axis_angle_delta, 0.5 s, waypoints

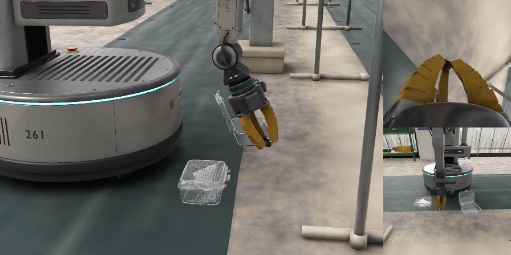R 520 -70 80, 43 -7 -90, 89 -13 43, 16. Camera 530 -1353 575, -15 93 -34, 99 15 -1

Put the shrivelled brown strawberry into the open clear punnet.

position: -5.5 19.0 0.7; rotation: -0.03 0.43 0.90 27.4; gripper: 1.1
